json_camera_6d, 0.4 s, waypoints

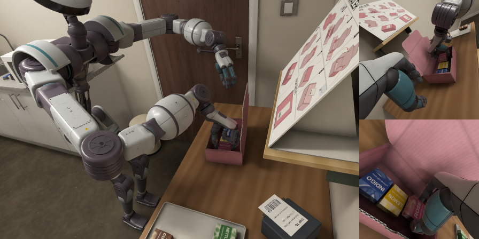R 201 114 973, 6 94 32, 93 6 -35, 34, tips 21 19 153, 23 90 155, 9 56 79. L 242 -182 1146, 23 91 35, -21 -31 93, 36, tips 21 -30 153, 30 -87 155, 5 -86 154. Base. Camera 1576, -16 -80 -58
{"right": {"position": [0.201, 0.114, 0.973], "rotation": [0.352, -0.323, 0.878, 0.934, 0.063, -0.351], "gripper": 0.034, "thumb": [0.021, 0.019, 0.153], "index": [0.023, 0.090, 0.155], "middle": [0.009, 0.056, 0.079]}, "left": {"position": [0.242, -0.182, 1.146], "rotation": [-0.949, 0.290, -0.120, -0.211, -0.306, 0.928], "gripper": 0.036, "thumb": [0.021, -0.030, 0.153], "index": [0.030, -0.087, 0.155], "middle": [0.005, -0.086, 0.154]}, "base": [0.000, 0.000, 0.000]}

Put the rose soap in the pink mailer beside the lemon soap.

{"right": {"position": [0.203, 0.132, 0.985], "rotation": [0.349, -0.327, 0.879, 0.935, 0.058, -0.350], "gripper": 0.019, "thumb": [0.023, 0.039, 0.150], "index": [0.024, 0.073, 0.151], "middle": [0.009, 0.056, 0.079]}, "left": {"position": [0.243, -0.183, 1.145], "rotation": [-0.949, 0.291, -0.117, -0.209, -0.308, 0.928], "gripper": 0.036, "thumb": [0.021, -0.029, 0.153], "index": [0.030, -0.087, 0.155], "middle": [0.005, -0.086, 0.154]}, "base": [0.000, 0.000, 0.000]}
